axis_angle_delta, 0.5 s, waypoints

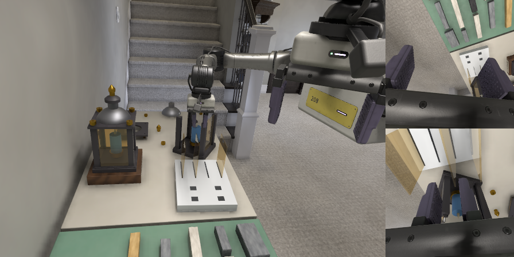R 474 -175 225, -1 0 -100, 97 -22 -1, 28. L 498 383 483, 0 0 -100, 77 -64 0, 94. Base. Camera 741 629 603, -26 -86 -43, -96 26 7

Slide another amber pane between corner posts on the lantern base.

right position: 1.1 1.8 -3.0; rotation: 0.00 -0.20 0.98 3.5
left position: 0.0 0.0 0.0
